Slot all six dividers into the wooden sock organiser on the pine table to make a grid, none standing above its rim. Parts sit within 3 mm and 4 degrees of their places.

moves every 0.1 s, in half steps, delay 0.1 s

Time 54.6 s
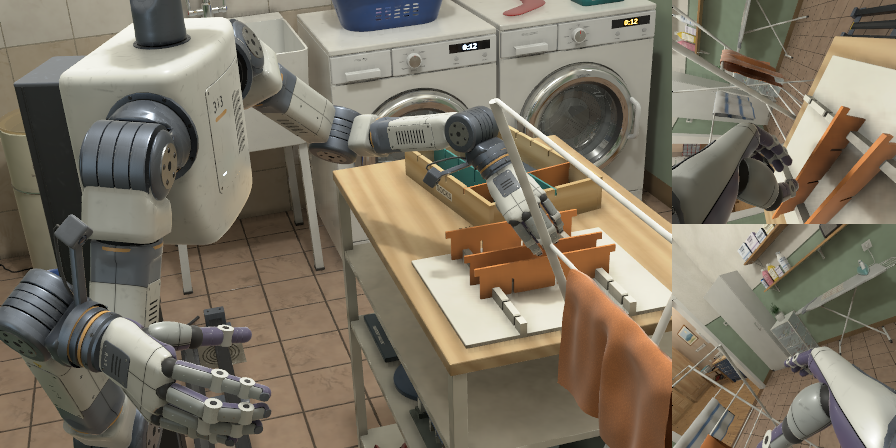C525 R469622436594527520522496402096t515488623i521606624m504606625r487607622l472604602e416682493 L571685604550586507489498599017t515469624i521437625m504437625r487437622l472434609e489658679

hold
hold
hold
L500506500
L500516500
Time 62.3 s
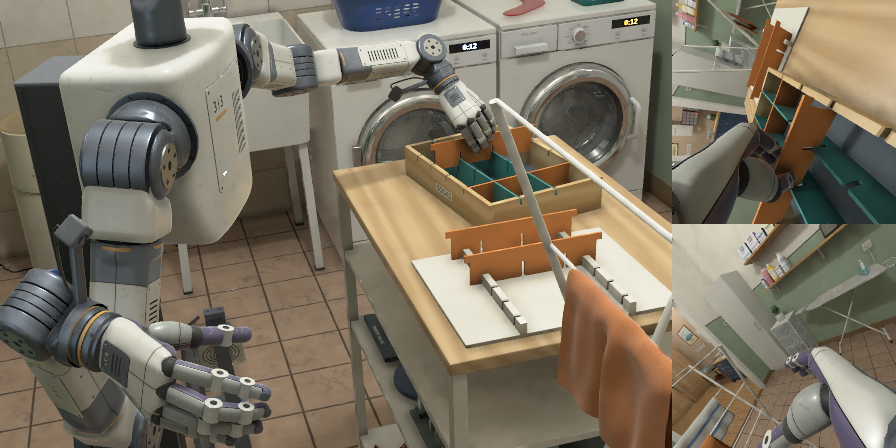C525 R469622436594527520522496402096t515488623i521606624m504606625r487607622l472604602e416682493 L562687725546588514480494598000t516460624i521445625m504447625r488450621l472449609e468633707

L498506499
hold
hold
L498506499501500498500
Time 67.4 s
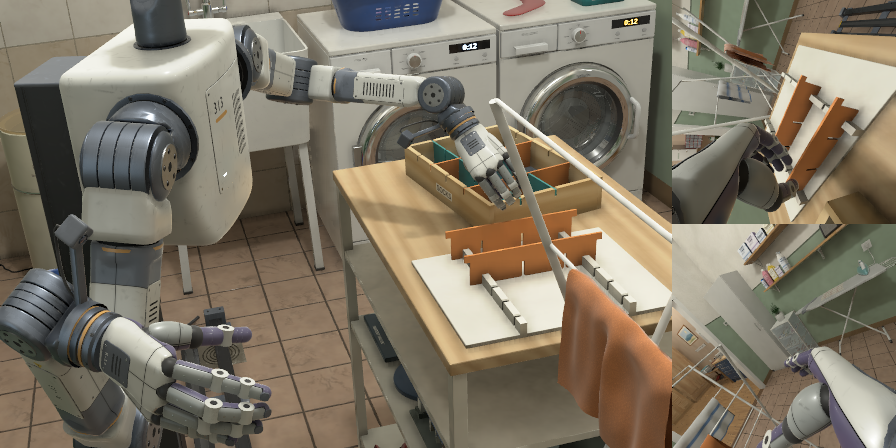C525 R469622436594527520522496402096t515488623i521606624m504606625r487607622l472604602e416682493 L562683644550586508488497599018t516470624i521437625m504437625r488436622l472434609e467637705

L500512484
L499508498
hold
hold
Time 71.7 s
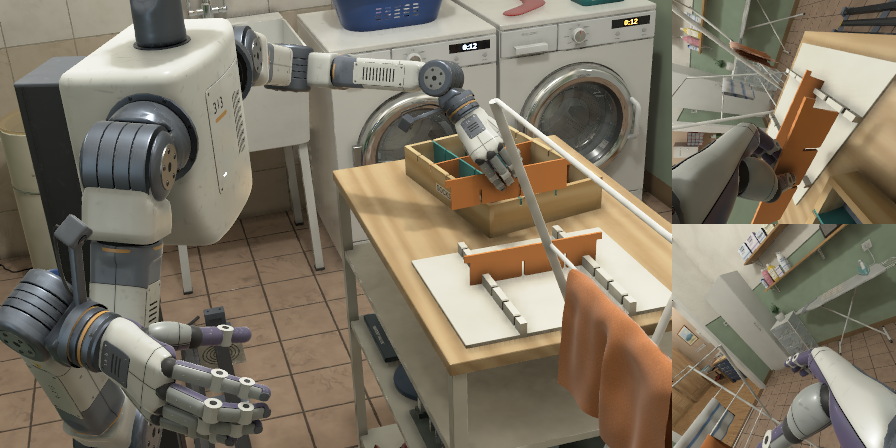C525 R469622436594527520522496402096t515488623i521606624m504606625r487607622l472604602e416682493 L564677655549587509486497599000t515461624i521445625m504447625r487450621l472450609e466630708

L509504606502496501500
L511502605502494501500
L509504606502494501500
L509504604502494501500
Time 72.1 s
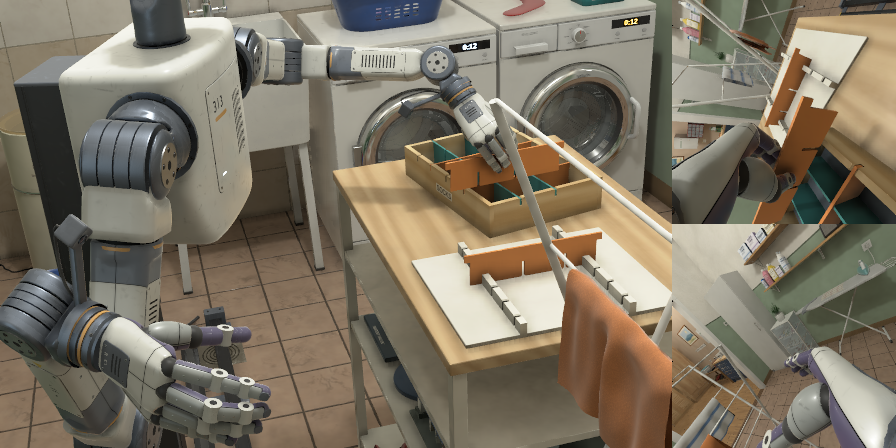C525 R469622436594527520522496402096t515488623i521606624m504606625r487607622l472604602e416682493 L565677675549586511484496599000t515460624i521445625m504447625r487450622l472450609e462628710

L510502602502494499500
L509502598504494499500e510496501
L506502585e515494500
L506500562502496501500e515494500
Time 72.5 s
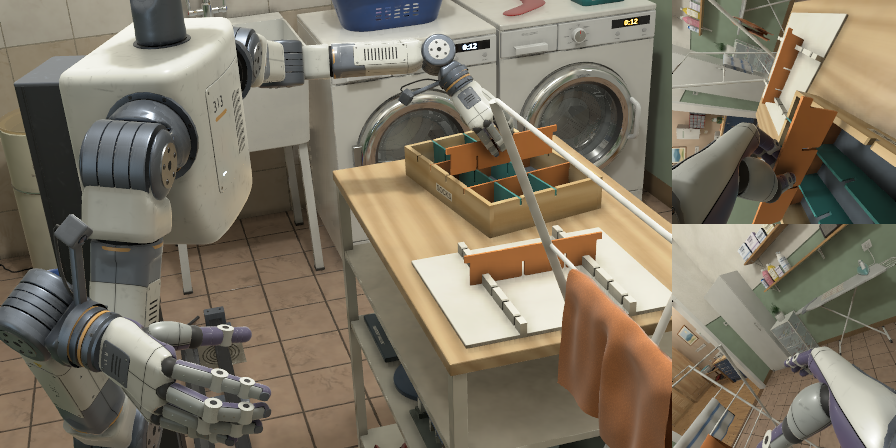C525 R469622436594527520522496402096t515488623i521606624m504606625r487607622l472604602e416682493 L568678697549586514480496598000t515460624i521445625m504447625r487450622l472450609e462629709

L505500536t499488496i500508497
L502502517
L500500506
hold
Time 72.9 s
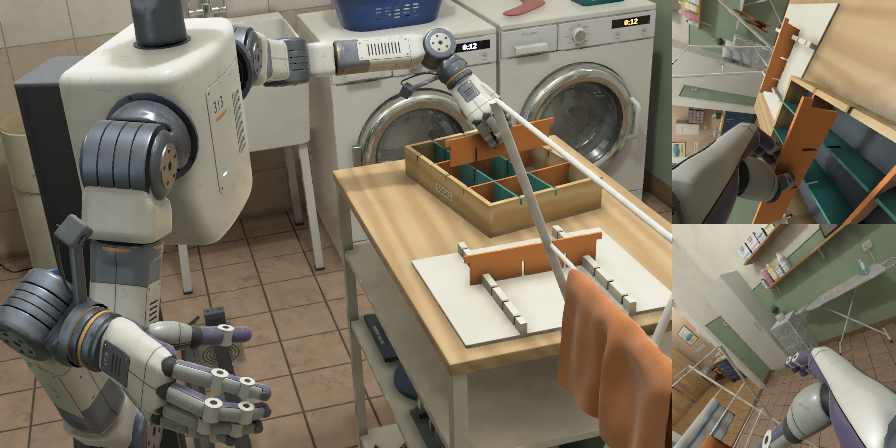C525 R469622436594527520522496402096t515488623i521606624m504606625r487607622l472604602e416682493 L569678708548586516478495597000t515461624i521445625m504447625r487450622l472450609e464629709

hold
L500506500499500502500
L501512502497500503500
L501516502497500503500
L502516501
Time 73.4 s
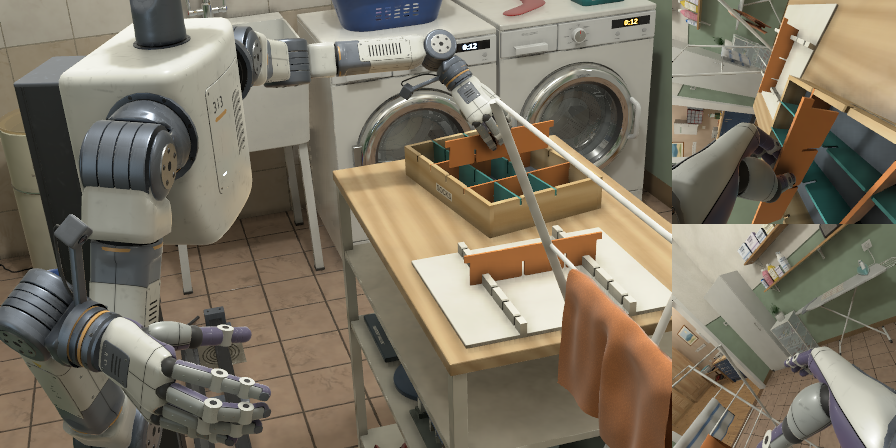C525 R469622436594527520522496402096t515488623i521606624m504606625r487607622l472604602e416682493 L568680709547587515478495597000t515461624i521445625m504447625r487450622l472450609e465629709

L500518500
L498518499
L498516499
L500516500
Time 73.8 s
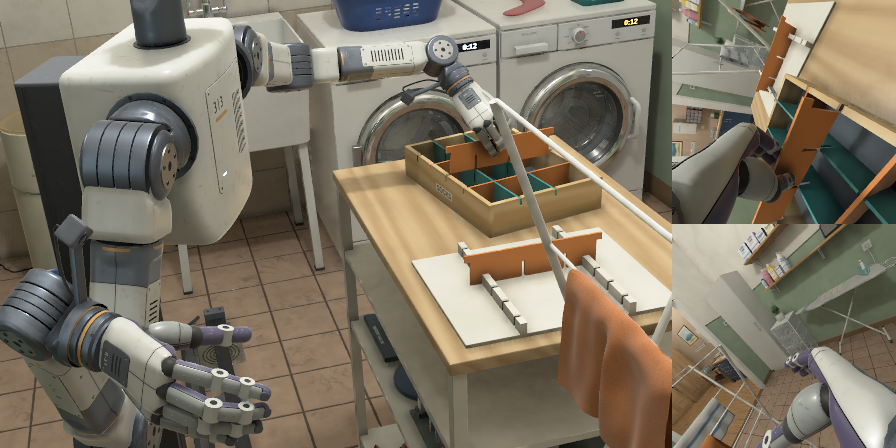C525 R469622436594527520522496402096t515488623i521606624m504606625r487607622l472604602e416682493 L569683709546587515478495597000t515461624i521445625m504447625r487450622l472450609e466631708

L502514501
L502512501
L502510501501500498500
L500510500501500496500
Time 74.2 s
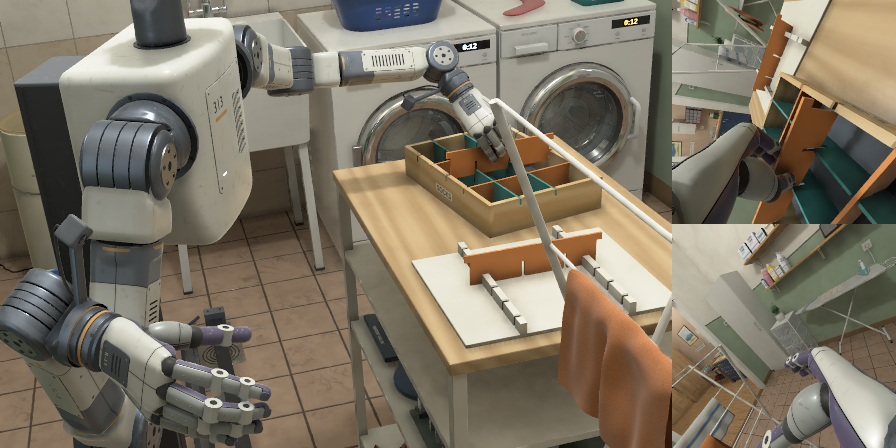C525 R469622436594527520522496402096t515488623i521606624m504606625r487607622l472604602e416682493 L569686709546587515478495597000t515461624i521445625m504447625r487450622l472450609e467633707

L498510499502500494500
L496512499502500494500
hold
hold
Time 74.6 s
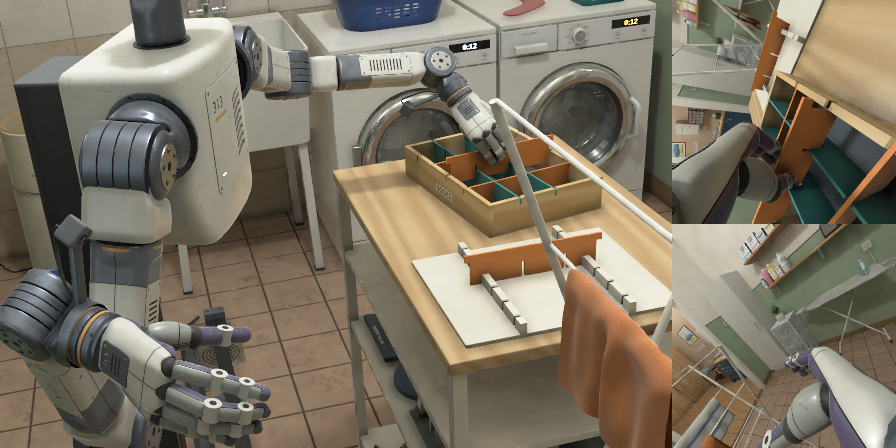C525 R469622436594527520522496402096t515488623i521606624m504606625r487607622l472604602e416682493 L568689709549586516478495597000t515461624i521445625m504447625r487449622l472450609e465635707

hold
L501504498
L501506498501500498500
L501508498
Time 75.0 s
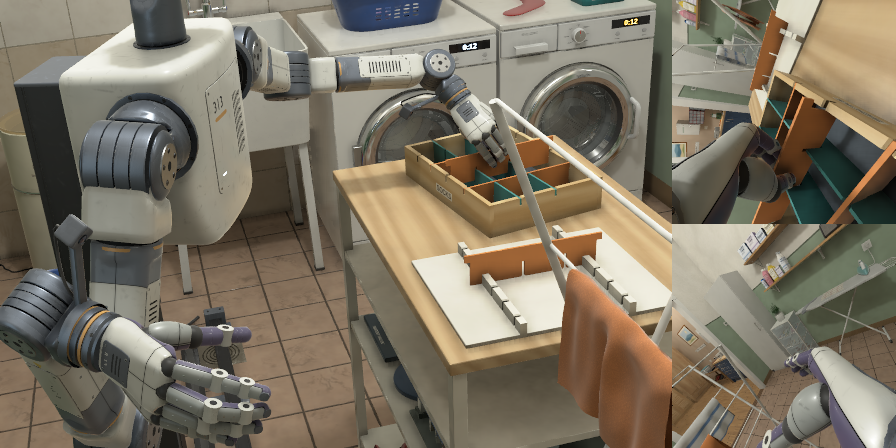C525 R469622436594527520522496402096t515488623i521606624m504606625r487607622l472604602e416682493 L568689709550585516478495597000t515461624i521445625m504447625r487449622l472450609e465635707

L501508498
L500508500
L500508500
L500512500
